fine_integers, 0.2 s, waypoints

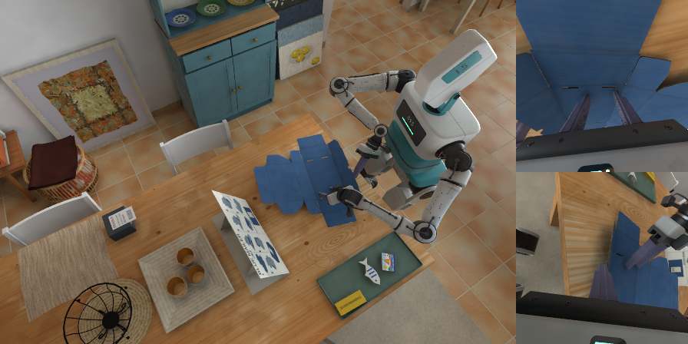R 331 41 53, 49 42 -76, 84 1 54, 0. L 497 87 23, 13 -56 -82, 97 22 1, 55. Base. Camera 976 693 1429, -10 -49 -86, -97 22 -1
33075,4095,5285,18761,21637,10353,0,49682,8721,2286,16310,20427,-5084,5532,0,0,0

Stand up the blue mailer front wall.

33926,4337,4369,18694,21639,10421,0,49455,8360,651,16369,20466,-5130,5586,-8,-10,-3
